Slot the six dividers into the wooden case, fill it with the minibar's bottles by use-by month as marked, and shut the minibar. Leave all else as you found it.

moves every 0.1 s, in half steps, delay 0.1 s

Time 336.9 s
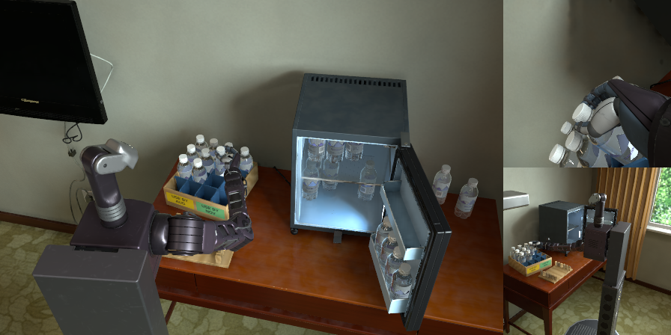C540 R464806629430496571571503570023t512518604i520555605m505553605r492536547l482535542e480792517

R498532498
R498514498
hold
hold
R498498498t504515497i499492498m500494498
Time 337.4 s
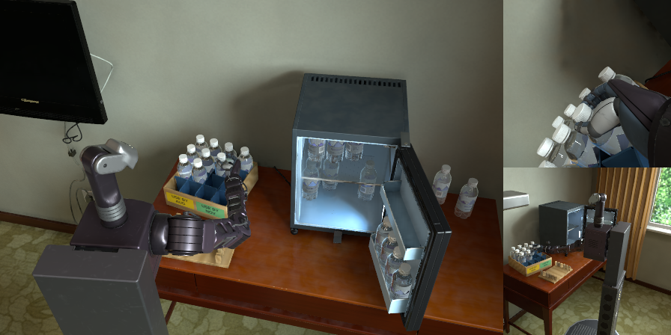C540 R464809629430496571571503570023t512518604i520555605m505553605r492536547l482535542e478792518

Rt501505499i500497499m500498499
Rt500499500i500501500m500501500
Rt500497500i500503500m500503500
Rt500496500i500505500m500505500
Rt501492500i500511500m500514500r500498502l500499503
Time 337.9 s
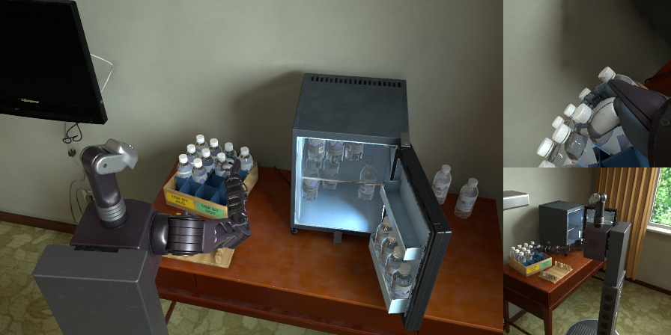C540 R464809629430496571571503570030t511515604i520558605m505556605r492536547l482535542e478792519

Rt501496500i500508500m500514499r500498505
Rt501500500m500509500r500499504l500499505
Rm500501500r500500506l500499502
Rm500498500r500500504l500500501
R499498496r500500503l500500501
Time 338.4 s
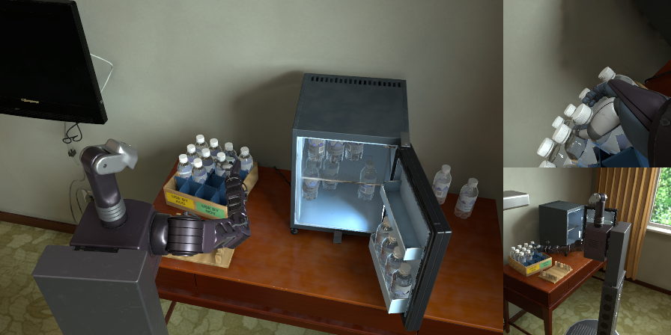C540 R465809629430496571571503570042t512512605i520566605m505568605r492534554l482533547e478792519

R503490492
R510480488m500499500r500500501
R515468482l501500501
R518458477l501499502
R526444464l500500501
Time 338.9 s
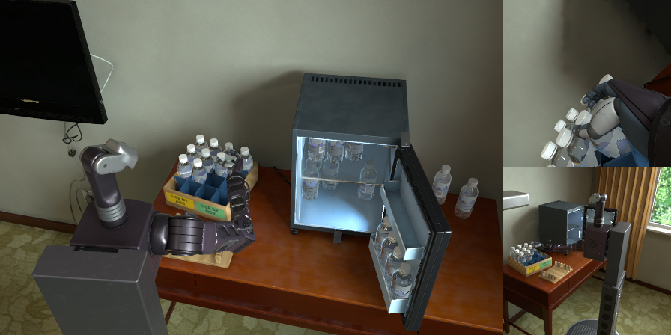C540 R468802625430497571571503570041t512512605i520566605m505566605r492534555l482533549e483793513

R535434449502502500500l500500501
R543446426502506500500
R548470409500510498500
R549486401500512498500
R550496399502510498500
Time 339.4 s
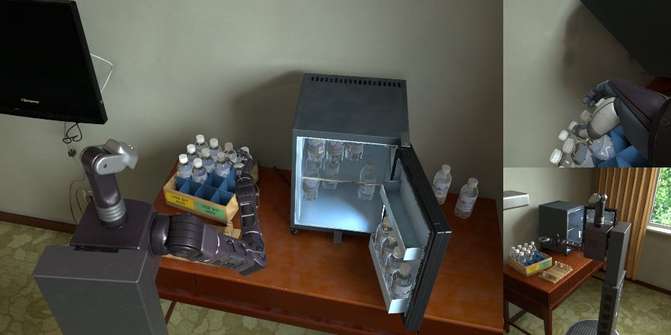C540 R481793604436498577577503564041t512512605i520566605m505566605r492534555l482533550e491801492

R550500399502510500500
R551502401502510500500
R549500401502510500500
R550500399502510498500
R551502399500510498500
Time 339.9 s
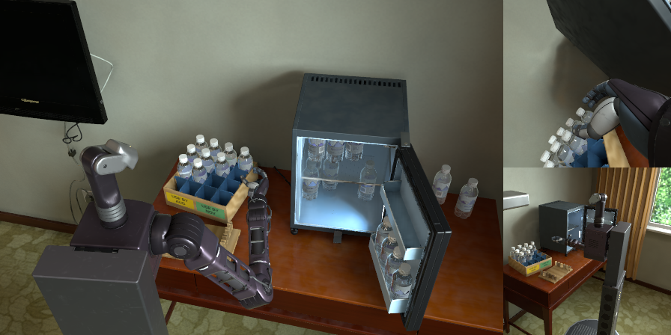C540 R494793581442498582582502558041t512512605i520566605m505566605r492534555l482533550e495803466

R553504401500510500500
R559504404502510500500
R566504412502510500500
R578506422502512500500
R588508436500512500500
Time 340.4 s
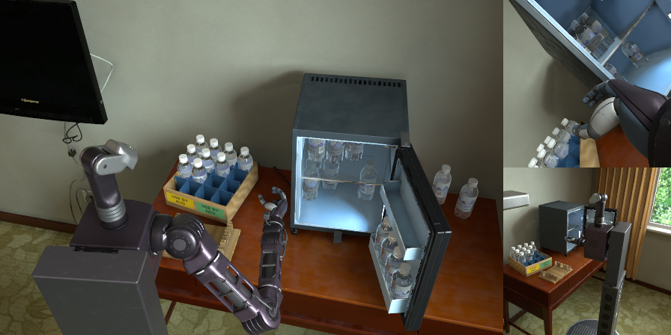C540 R513794556451498587587501549041t512512605i520566605m505566605r492534555l482533550e499794443

R597510452500512498500
R604512463500512498500e535456488
R604512475502512500500
R601510480500510500500
R582508485500510500500
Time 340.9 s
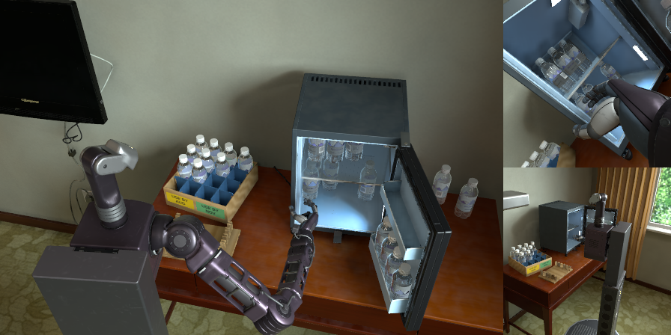C540 R540796547459498591591500541041t512512605i520566605m505566605r492534555l482533550e508782440

R559506490500508500500
R529504495
R508500499
hold
hold
hold
